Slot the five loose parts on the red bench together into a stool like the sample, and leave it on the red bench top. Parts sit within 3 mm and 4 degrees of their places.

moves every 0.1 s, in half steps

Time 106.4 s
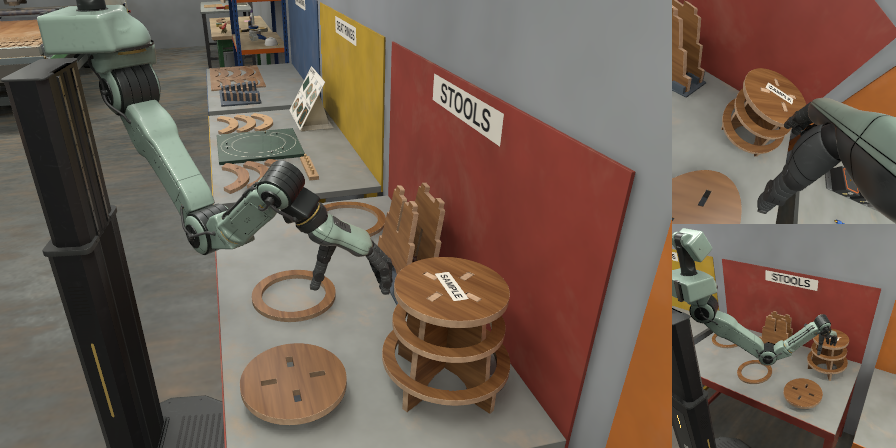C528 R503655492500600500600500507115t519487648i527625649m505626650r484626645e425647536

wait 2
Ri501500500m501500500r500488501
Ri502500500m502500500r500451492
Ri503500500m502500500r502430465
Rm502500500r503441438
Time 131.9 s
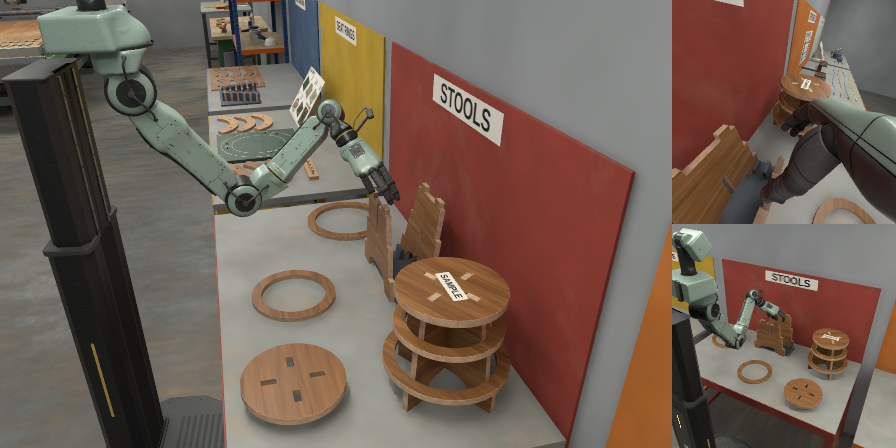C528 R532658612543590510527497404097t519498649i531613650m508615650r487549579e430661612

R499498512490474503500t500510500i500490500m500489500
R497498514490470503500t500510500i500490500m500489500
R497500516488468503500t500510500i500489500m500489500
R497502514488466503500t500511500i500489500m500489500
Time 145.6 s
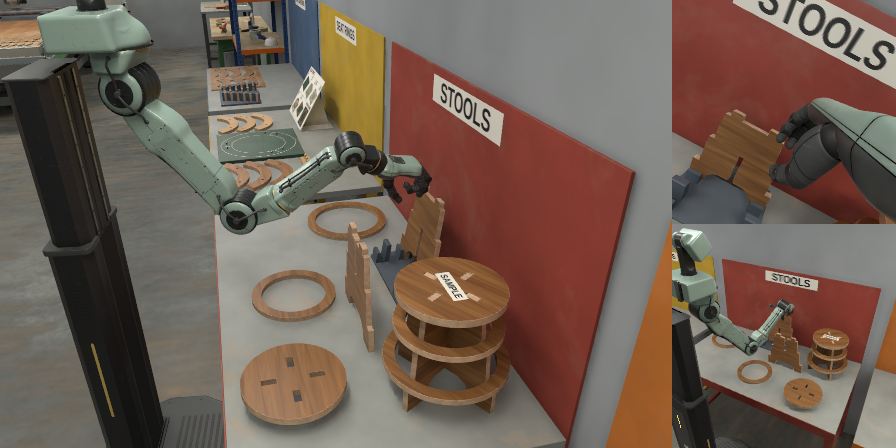C528 R549659605523592531592469523038t520527649i531584650m508585650r487548580e435660584

R576510555527494492500
R568510549526494492500
R559510544524496492500
R549508537520498495500
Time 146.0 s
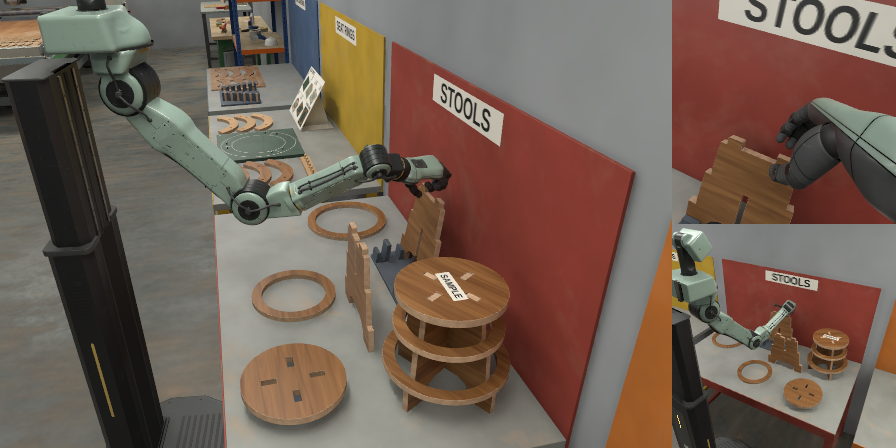C528 R564660616525584548590462521038t520527649i531584650m508585650r487548580e443654585

R540508527514498495500
R530506520510500495500
R519506515508500497500
hold
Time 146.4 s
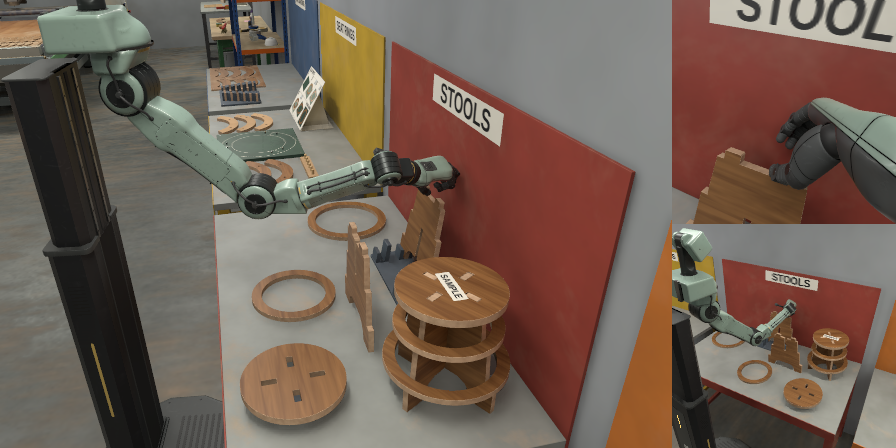C528 R570661621525580554589459519038t520527649i531584650m508585650r487548580e447650586

hold
R500500500
hold
R500502500
R500512500500500502500
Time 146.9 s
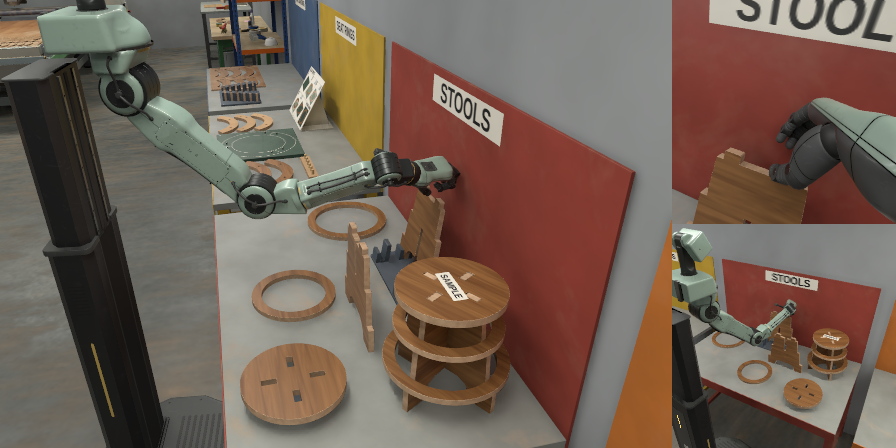C528 R570661621526580554589459519038t520527649i531584650m508585650r487548580e447650586

R500522502498500504500
R502530502496500506500
R500534500497502508500
R498532498499502510500
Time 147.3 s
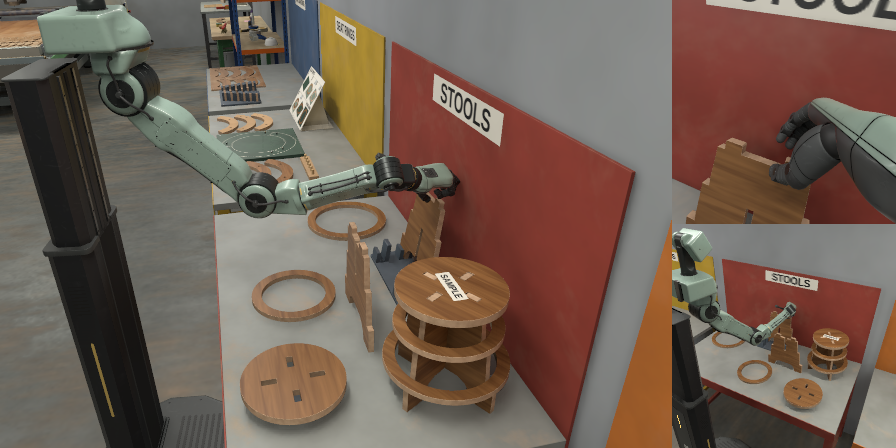C528 R570668621522582553591464519038t520527649i531584650m508585650r487548580e447649587

R498528500499500508500
R498528500499500508500
R498528500497500508500t500502500i499498500m500498500
R498524500496500506500t500505500i499495500m500495500
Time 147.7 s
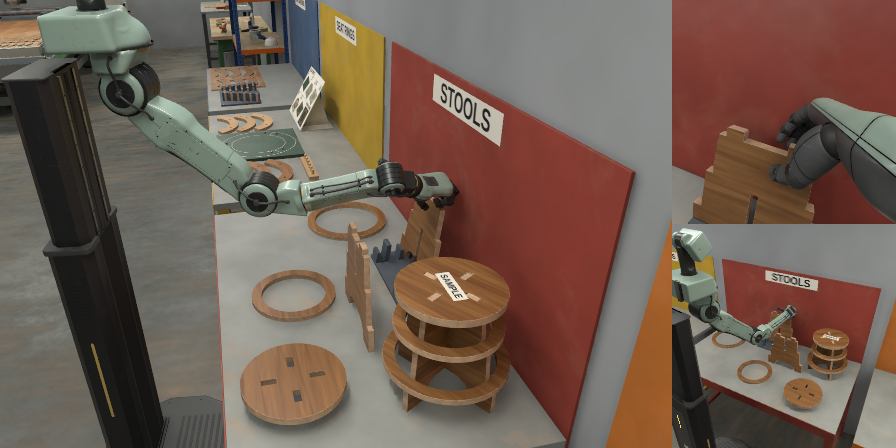C528 R569674621516584552593470519038t520528649i531584650m508584650r487548580e448648587

R498518500498500506500t500505500i500495500m500495500
R498512500t500505500i500495500m500495500
Rt500504500i500495500m500495500
Rt500504500i500495500m500495500
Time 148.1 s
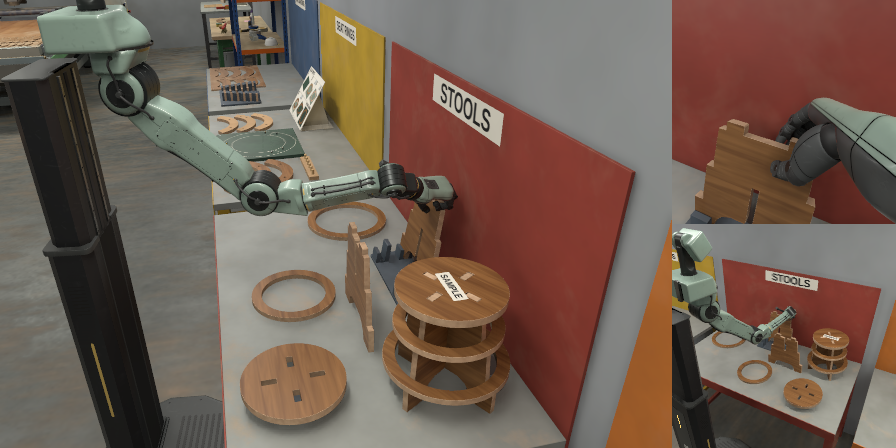C528 R569676620514585551594472520025t520534649i531578650m508578650r487548579e449648587

Rt500504500i500495500m500495500
Rt500504500i500499500m500495500
Rt499504500m500495500
Rt499504500m500494500
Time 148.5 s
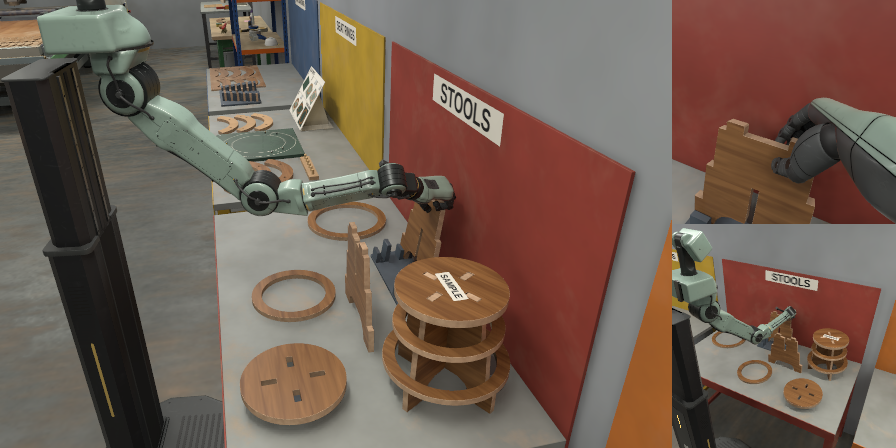C528 R569676620514585551594472520016t520538649i531576650m508572650r487548579e449648587

Rt500499500m500494500
Rt500505498i500496499m500497498
Rt501516495i499491498m499493496r500500497
Rt502526491i498487496m499489494r500500496
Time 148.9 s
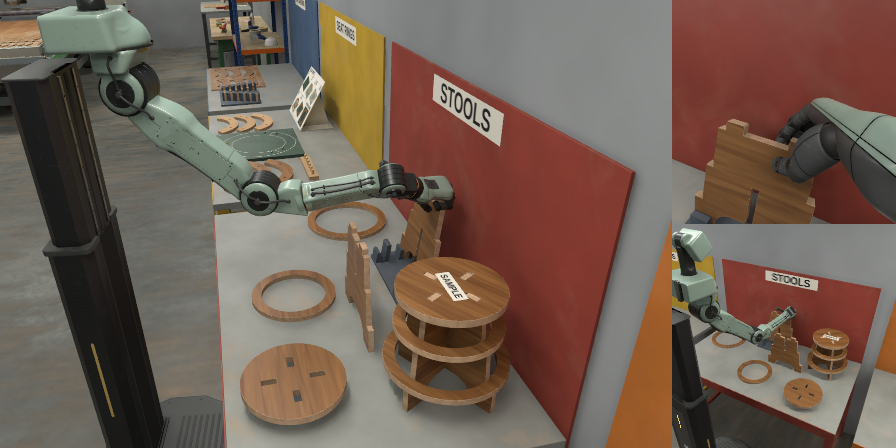C528 R569676620514585551594473520013t520540648i531574650m508569650r486549578e449648587

Rt503528490i498487496m499488494
Ri498486495m499487493r500500497
Rr500500497
R500498502r500500497
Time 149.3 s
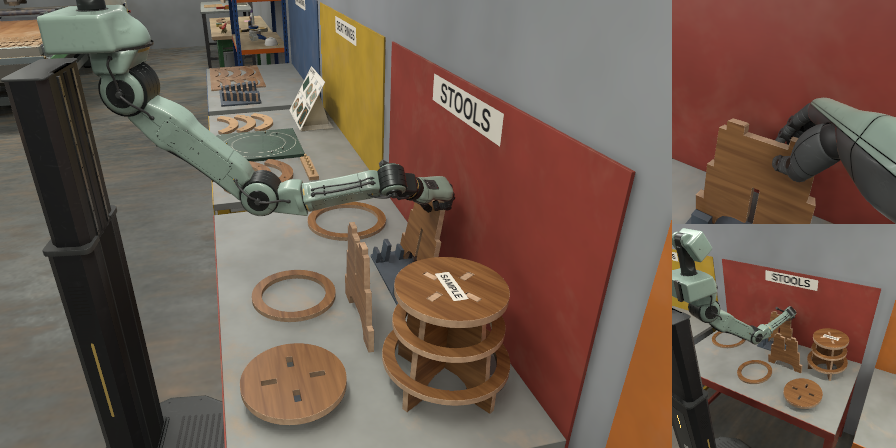C528 R569676620514585551594473520011t520541648i531574650m508569650r487548574e449648587

R502490502t502526490r500501497
R504476502r500501497
R506456502500500500500
R504440500500498500500r500501497
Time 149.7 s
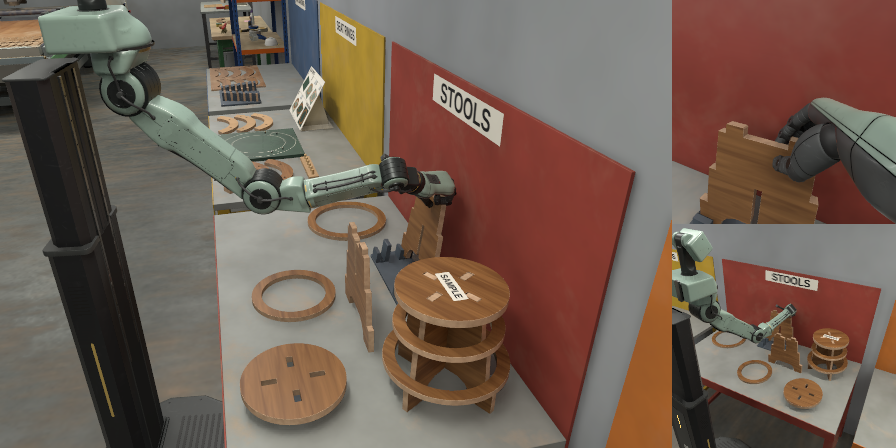C528 R570671621513585551595474520011t519541648i531573650m508569650r487549570e450646587

R496434498500498502500
R488438495500500502500
R484444495500500502500r500502499
R482450495500500504500
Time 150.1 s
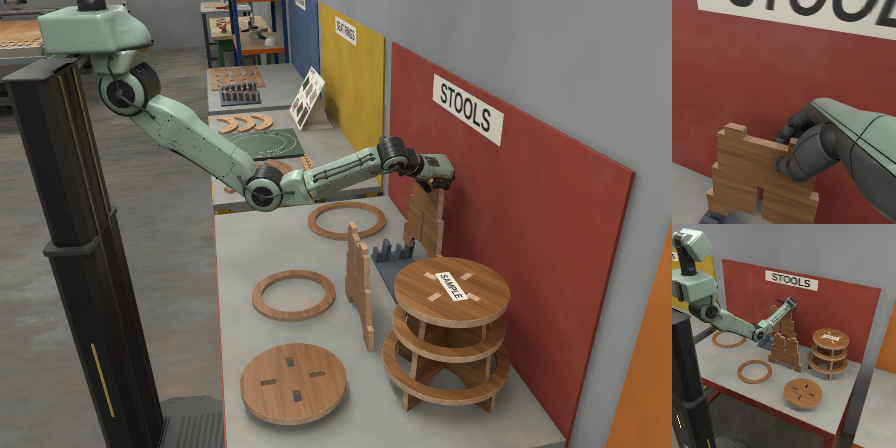C528 R567659620511586550595476520011t518541648i531572649m508569649r486551568e451645586

R484460495
R488472497
R494484498t505527490i498490497
R498492498
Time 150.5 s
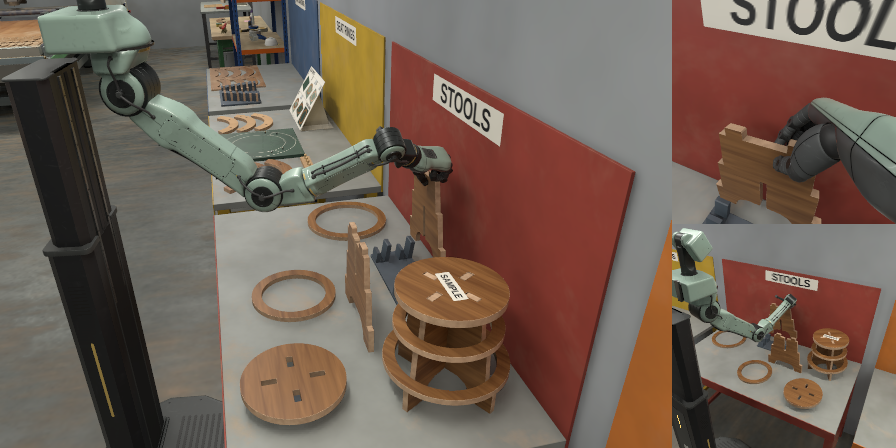C528 R565654620510586550595477520010t518541648i530571649m508568649r486552567e451645586

hold
hold
B499500500
B493500500
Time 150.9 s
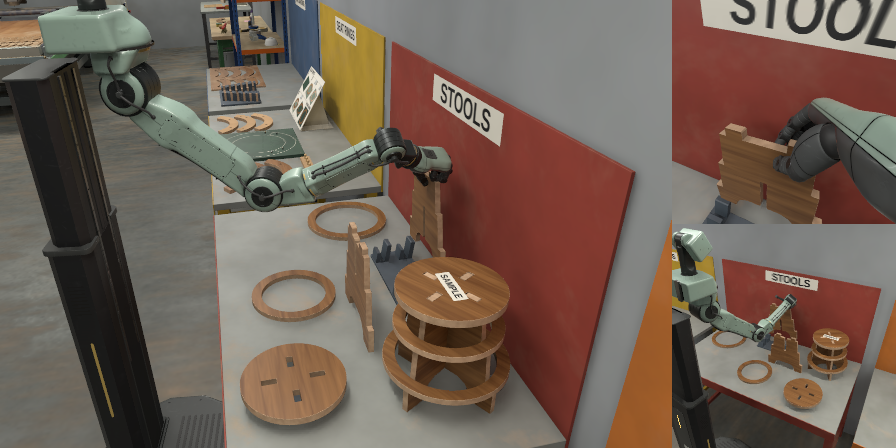C528 R565655620510586550595477520010t518541648i530571650m508568649r486552567e451644586

B480500500
B467500500
B457500500
B452500500
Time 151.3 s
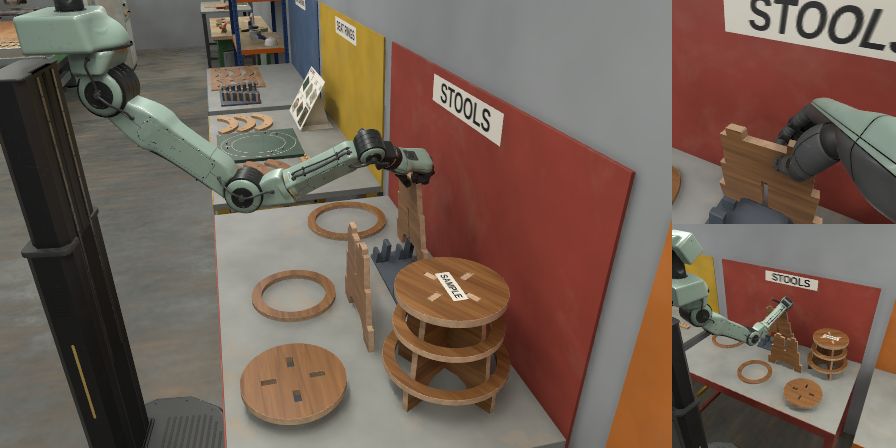C528 R549655619510586550595477520010t519541648i530571650m508568649r486552567e438644585

B450500500
B453500499
B460500499
B471500500
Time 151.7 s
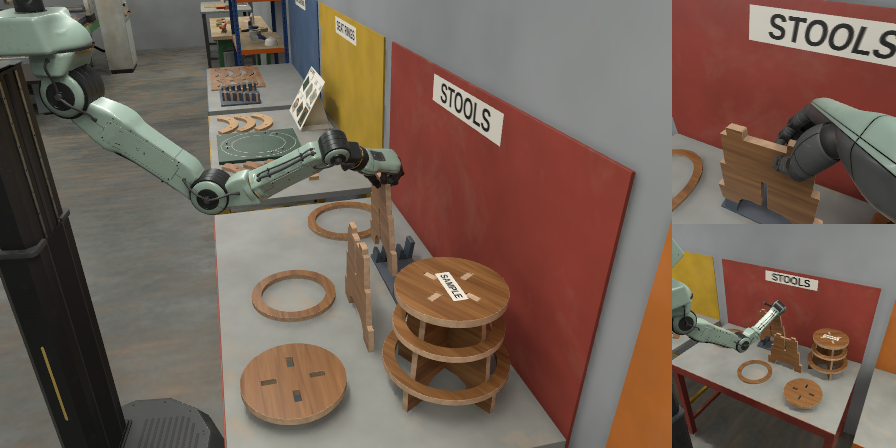C528 R529654617510586550595477520010t519541648i530571650m508568649r486552567e418645584

B484500500
Rt505527489i499489496m499489495
hold
hold
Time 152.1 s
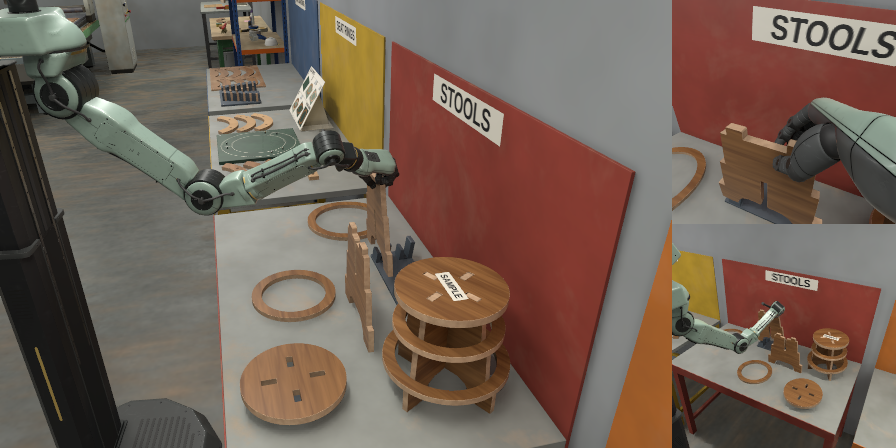C528 R528655617510586550595477520010t519541648i531571650m508568649r486552567e414645583

hold
hold
R494482494502504500500
R499472492502508500500
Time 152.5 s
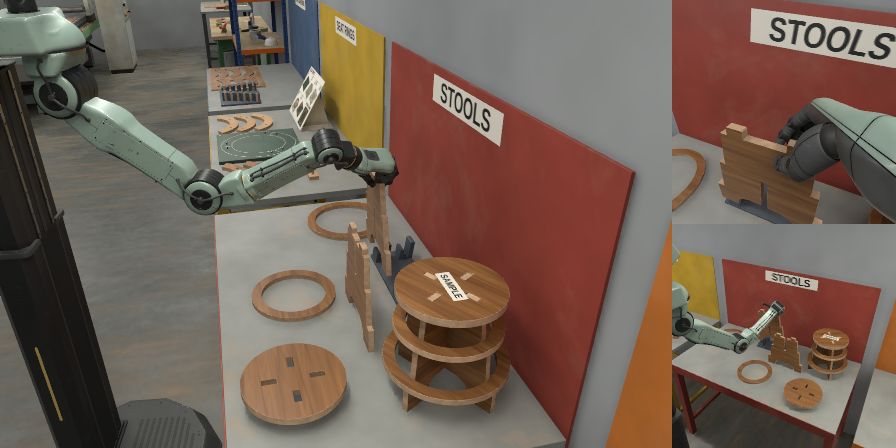C528 R527653616511586550596477518010t519541648i531571650m508568649r486552568e414645583

R503458486500514500500
R503442480502520500500
R498422476502526500500
R498406472502530500500
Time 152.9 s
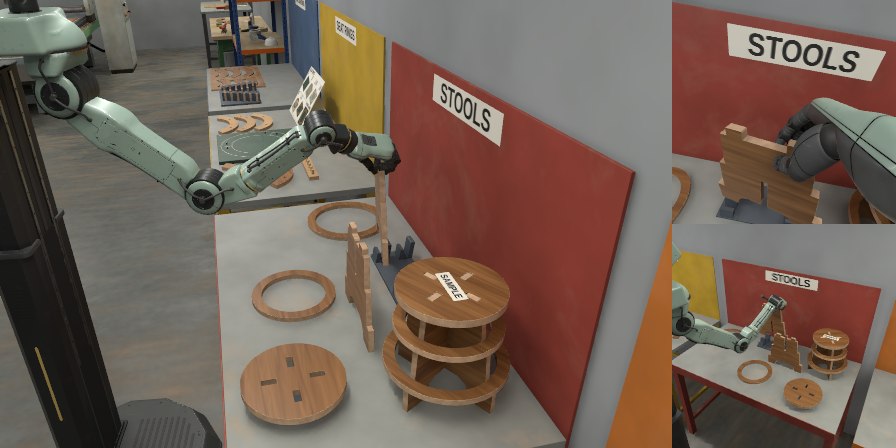C528 R528642612518585549597477504010t519541648i531571650m508569649r486552568e414644584

R500398470502532500500
R502400470502534500500
R502402470502536500500
R498404468502536500500
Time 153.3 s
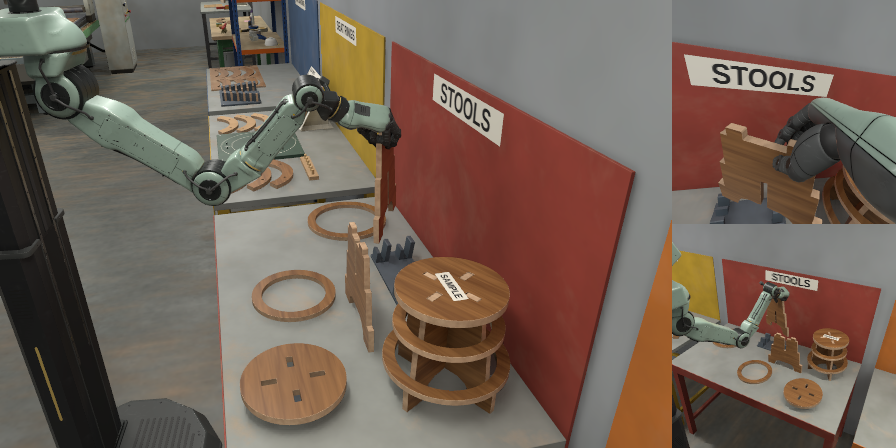C528 R529618604532584543594477475010t519541648i531571650m508569649r486552567e419639585

R489414463502536500500
R483428457502536500500
R476444452502536500500
R470460448502536500500
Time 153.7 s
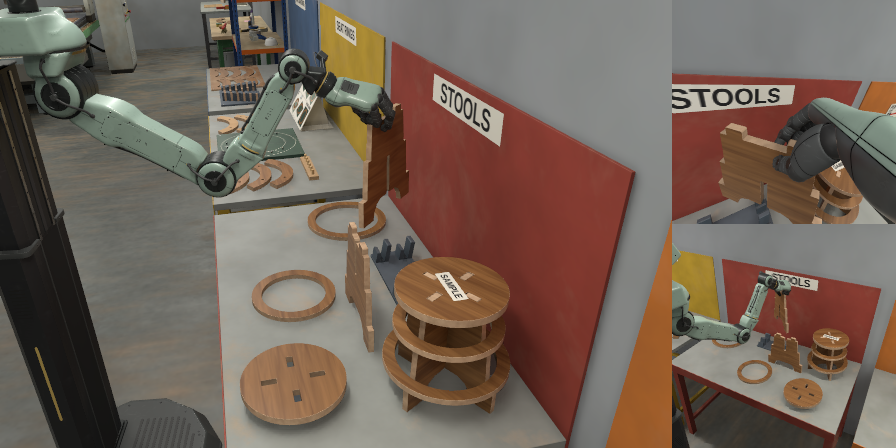C528 R526604594543584534583478449010t519541648i531571650m508569649r486552567e422634587

R466478448502536500500
R462492453502536500500
R461504457502534500500
R459514461502536502500
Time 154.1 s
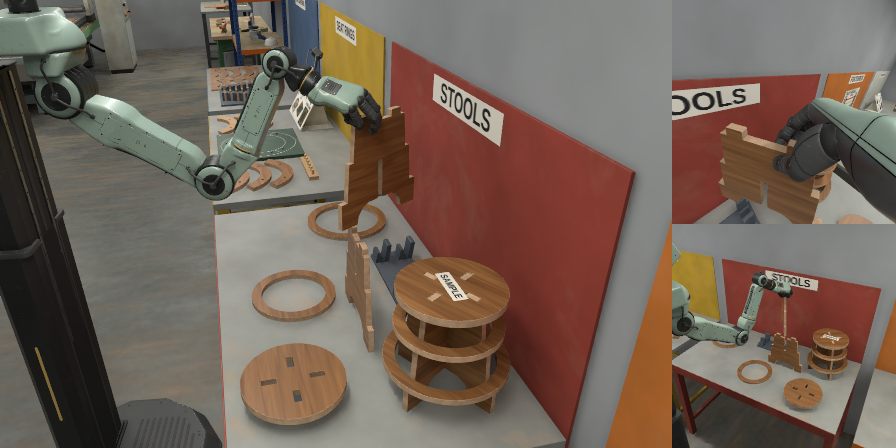C528 R518603583551583523566479428010t519541648i531571650m508569649r486552567e420637588

R459522465502536502500
R462528469500536500500
R462532471500536502500
R462530475502536502500
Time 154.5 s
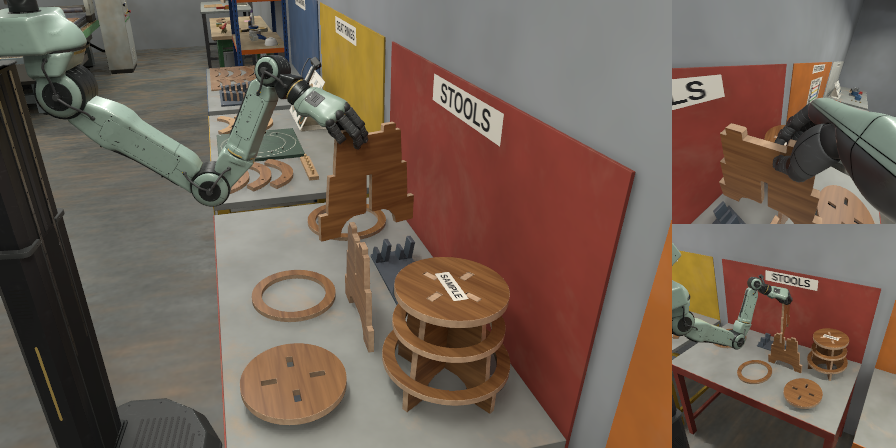C528 R509610575555583509544480412010t519541648i531571650m508569649r486552567e416642592

R466528476502532500500
R470526480500528500500
R475522484500524502500
R481518487500520502500
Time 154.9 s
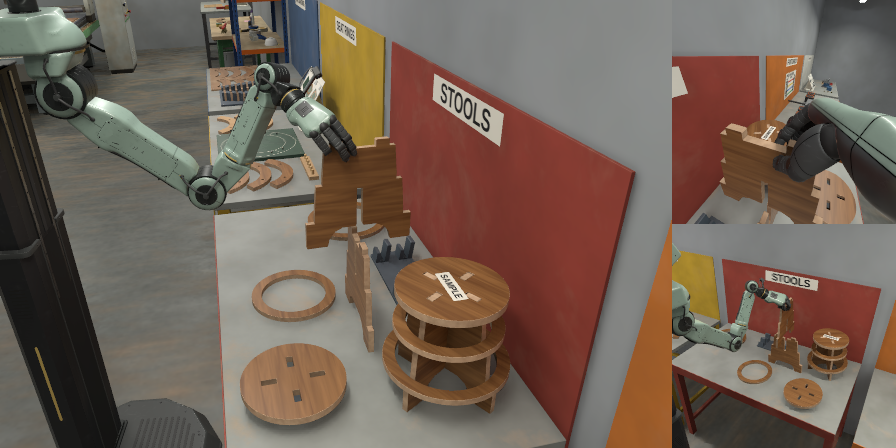C528 R504615571556583499525481405010t519541648i531571650m508569649r486552567e412646595

R485510491500514500500
R490506495500508500500
R494502496500504500500
hold
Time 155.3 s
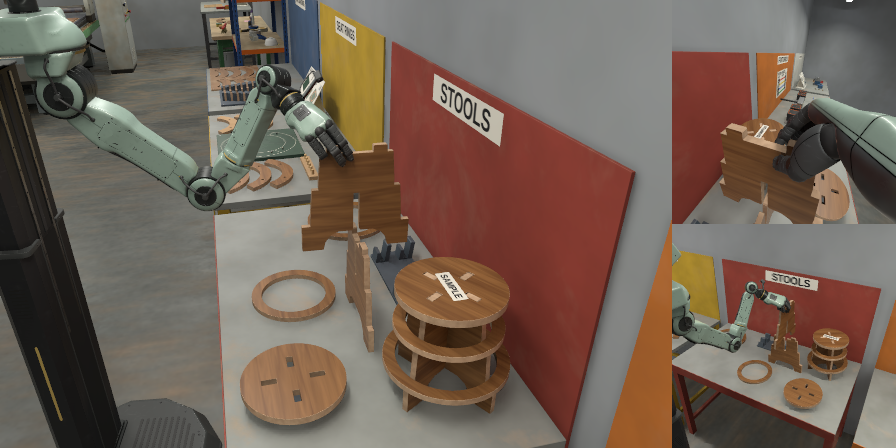C528 R502617569556583495520481404010t519541648i531571650m508569649r486552567e411648596

hold
hold
R496496500500500498500
hold
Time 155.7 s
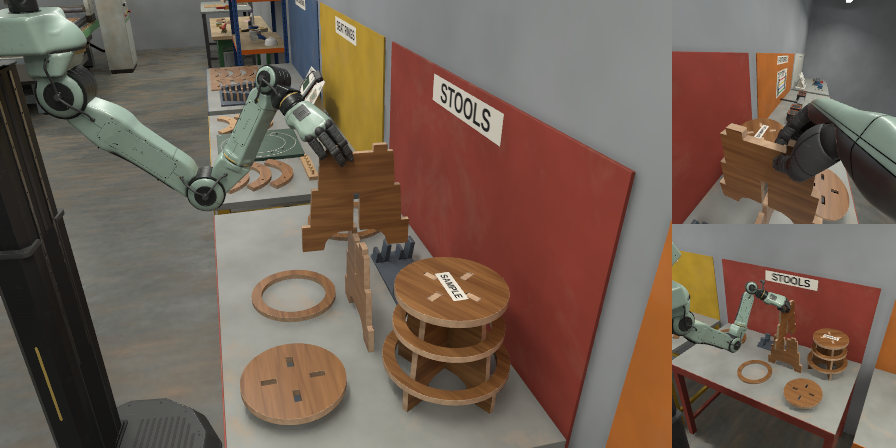C528 R502617569556583495520481404010t519541648i531571650m508569649r486552567e411648596

R498496500
hold
R498498500i498488495m500489495
R498506500
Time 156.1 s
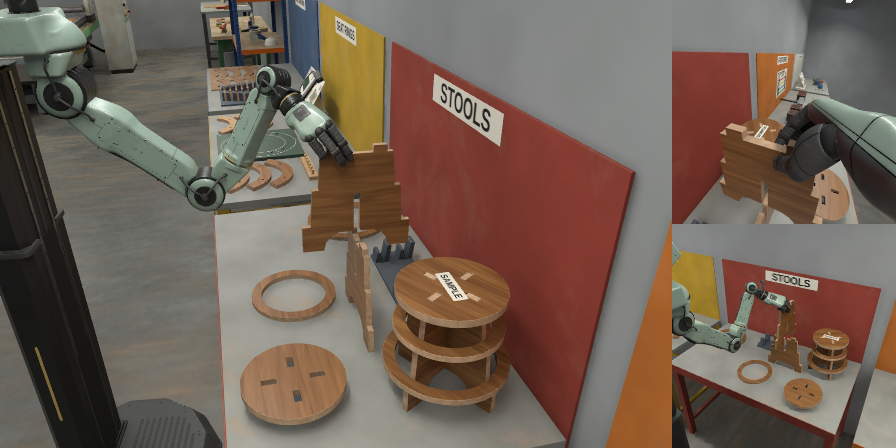C528 R502618569556583495520481404010t520541648i531571650m508569649r486552567e411648596

R498514500500498496500
R500520500
R500522500502498496500
R500526498
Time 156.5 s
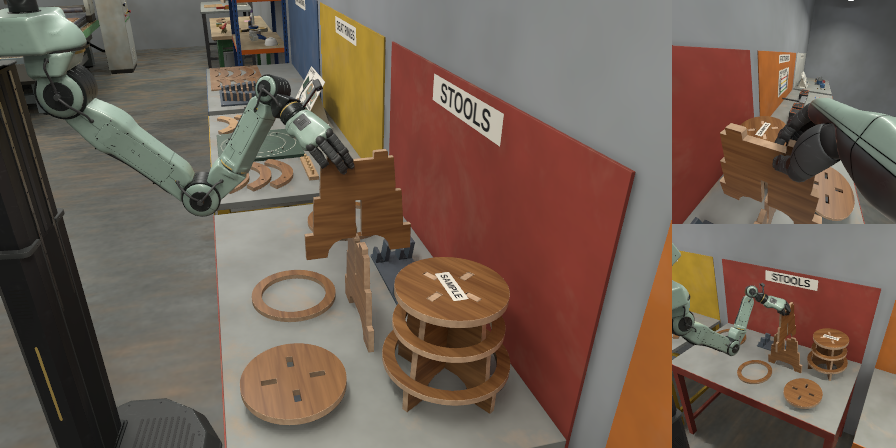C528 R503623569557582497521481404010t520541648i531571649m509569649r486552567e407651595

R500528498
R498534500500498498500
R496542500
R496544500
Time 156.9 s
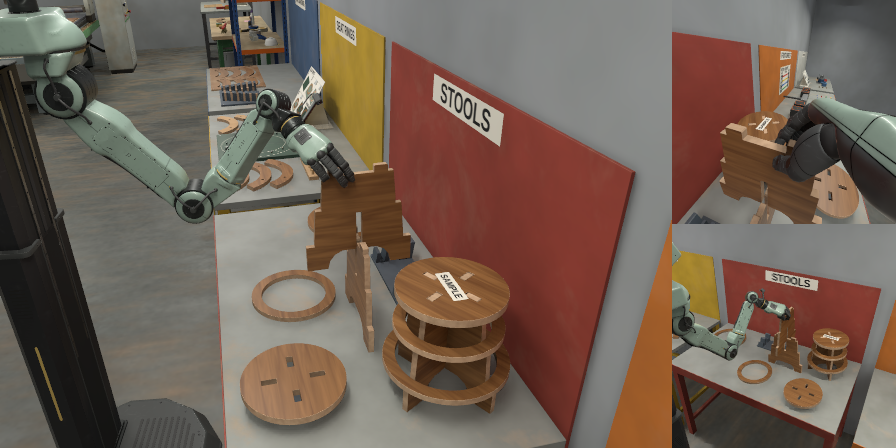C528 R503632569557582497522481404010t520541648i531571649m509569649r486552567e402656594

R498544500
R498544500
R498544500
R498544500
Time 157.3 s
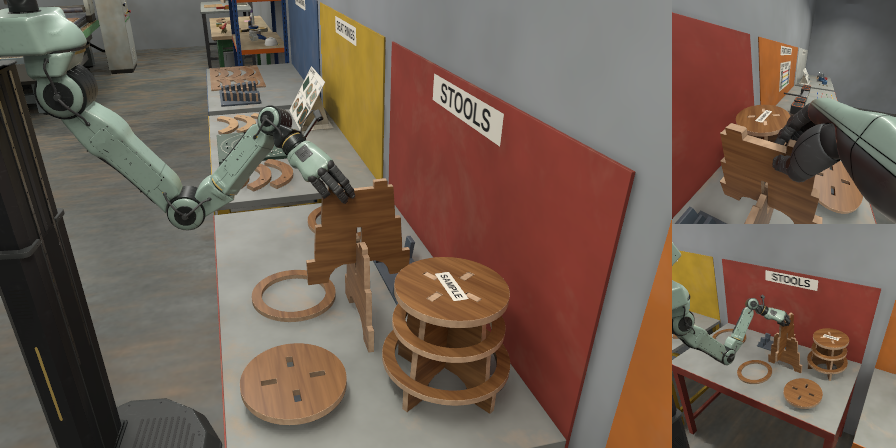C528 R503643569557582497522481404010t520541648i531571649m509569649r486552567e396661594

R498540500
R498530500
R496520500
hold
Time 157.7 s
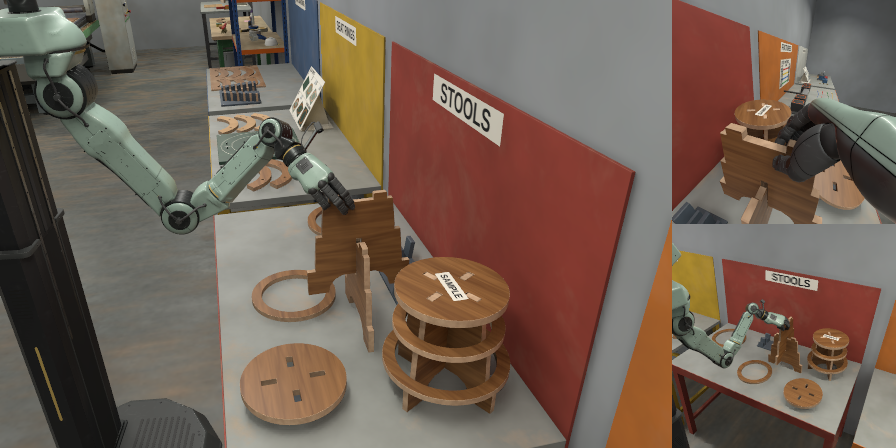C528 R503650569557582497522481404010t520541648i531571649m509569649r486552567e392664594

R498498500
hold
hold
R498502500502500500500
R498510498504500500500
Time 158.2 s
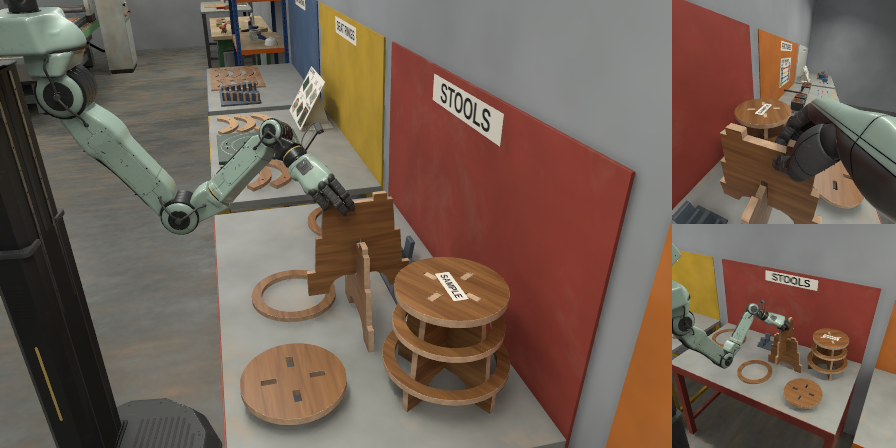C528 R503651569557582498522482404010t520541648i531571649m509569649r486552567e392664593

R498514498
R498514500
R498518500
R498522500
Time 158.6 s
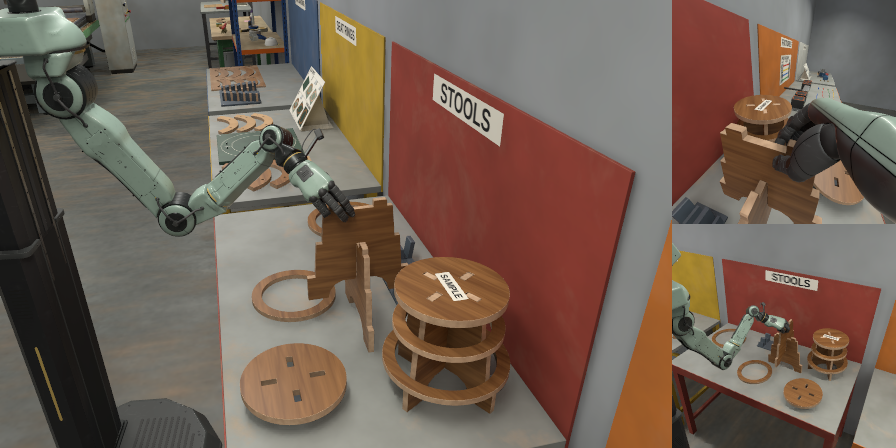C528 R503656569557582498522483404010t520541648i531571649m509569649r486552567e390665593

R498532500
R498540500
R498544500
R498544500
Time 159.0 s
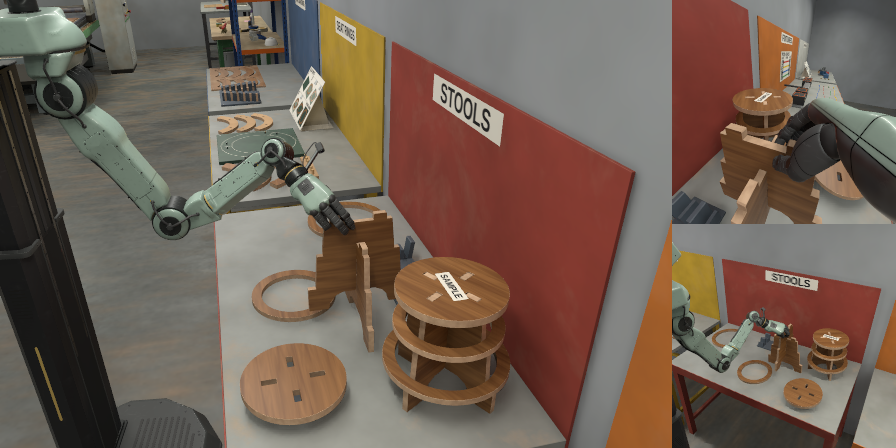C528 R503664569557582498522483404010t520541648i531571649m509569649r486552567e386667593

R498544500
R498544500
R498536500
R498530500
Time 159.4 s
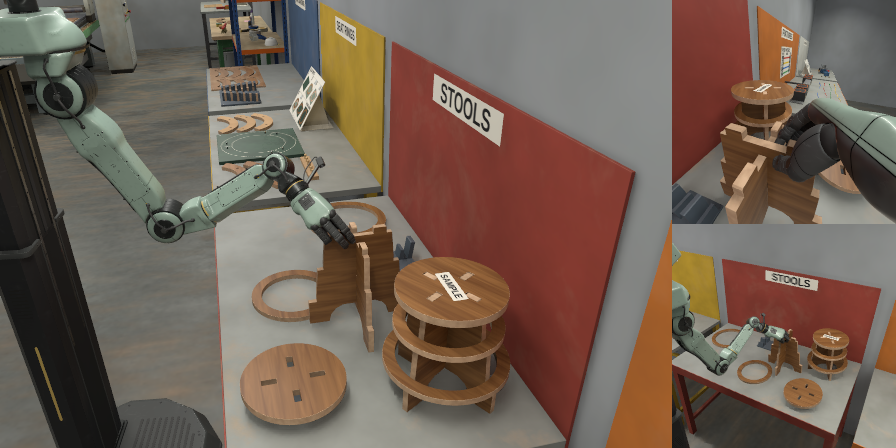C528 R503675569557582498522483404010t520541648i531571649m509569649r486552567e382670592

R498520500
R498510498
R498508498
R498508500t505527489m499490496
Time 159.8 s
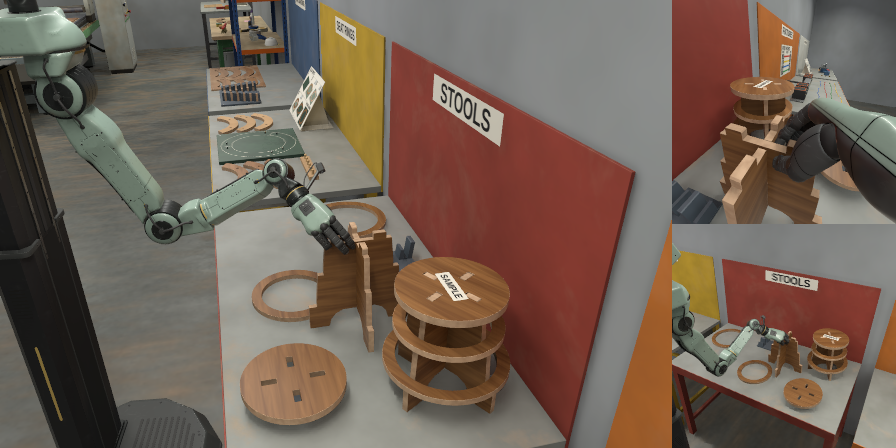C528 R503679569557582498522483404010t520541648i531571649m509569649r486552567e380670592

R498504500
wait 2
R498502500t502514496i499494498m499495498
R498500498t499500500i500499500m500499500
Rt500499500i500501500m500501500
hold
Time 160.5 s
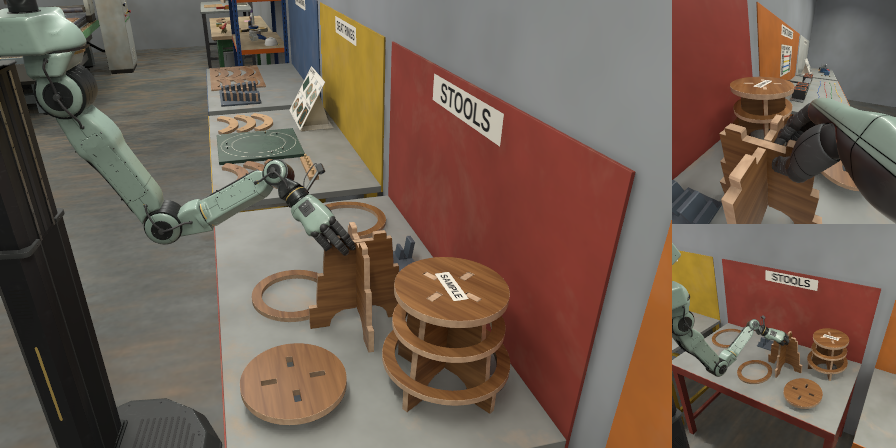C528 R503679569557582498522483404013t520539649i531572650m508570650r486552567e380670592

R500500500500500500500t500500499i500501500m500501500
Ri500501500m500501500
Rt500496500i500505500m500505500
Rt500493500i500507500m500509500r500498505
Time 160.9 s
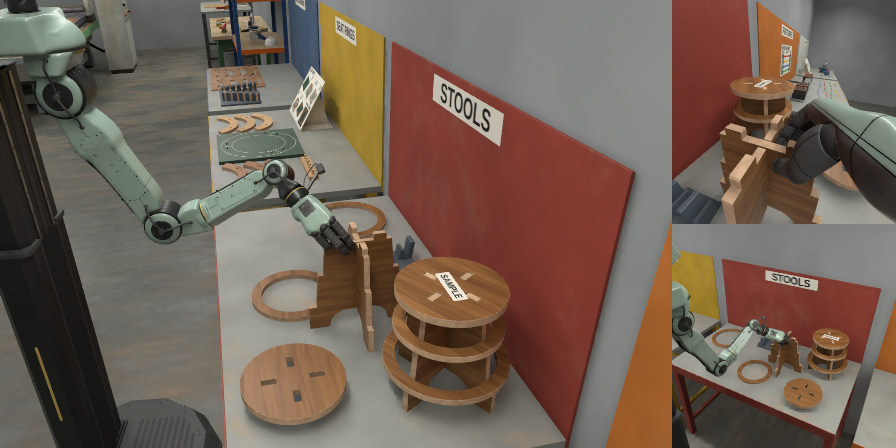C528 R503679569557582498522483404019t520537648i531576650m508573650r486552568e380670592

Rr500496509
Rt500497500r500498507
Rr500497509
Rr500499509
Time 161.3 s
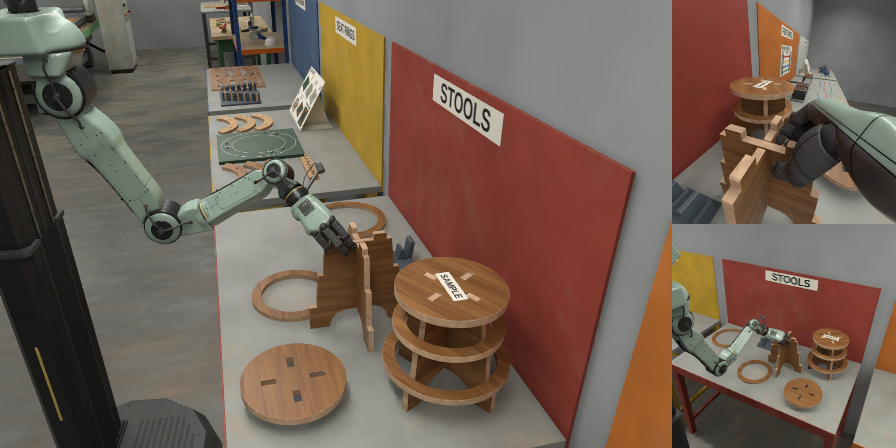C528 R503678569557582498522483404029t520532648i531580650m508579650r487548576e380670592

R500502500r500500509
R500490500r500502507
R502474498
R502452498r500500499
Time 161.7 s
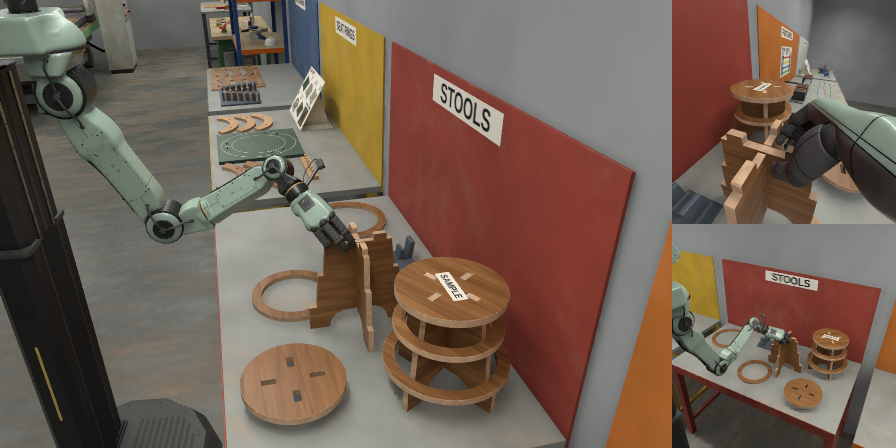C528 R503674569557582498522483404029t520532648i531580650m508579650r487549585e381670592

R500436504t500498500i500503500m500503500r500500495
R494436525498492502500t500495500i500505500m500506500
R487448547494484504500r500500497
R479470572490476507500
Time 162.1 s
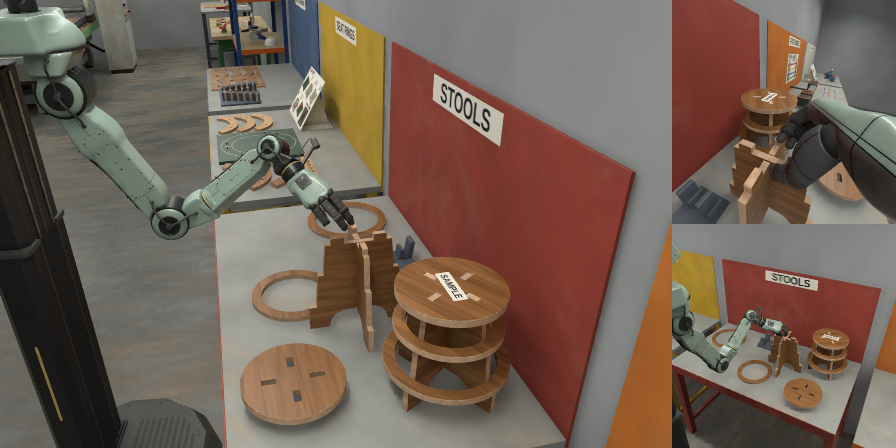C528 R501662577555583500530480407038t520528648i531585650m508585650r487549580e384668594

R473492592489468509500
R471512598491464509500
R473526598491464509500
R477538596491464509500
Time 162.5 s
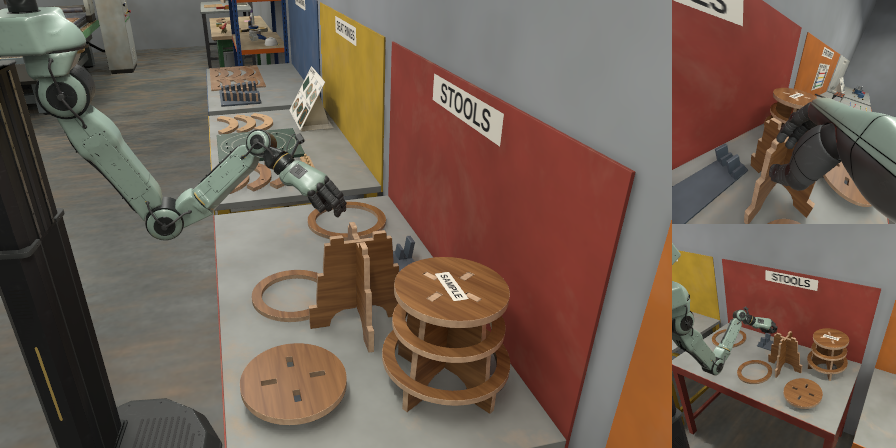C528 R494665599548587507555476420039t520527648i531585650m508585650r487548580e378671599

R479546594491466509500
R483552591493466511500
R485556591493464511500
R487556591493464509500
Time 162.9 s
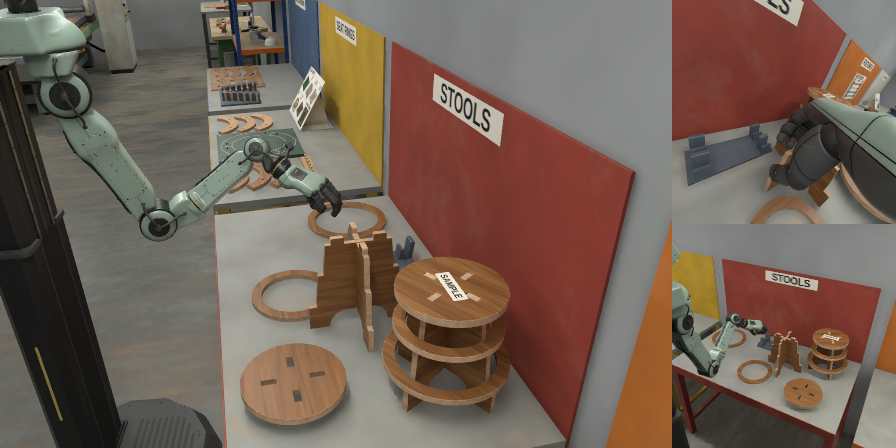C528 R491675617540591512574476437039t520527648i531585650m508585650r487548580e372673601

R486558589493466509500
R486556589493466509500
R487554591493466509500
R487554593493466509500
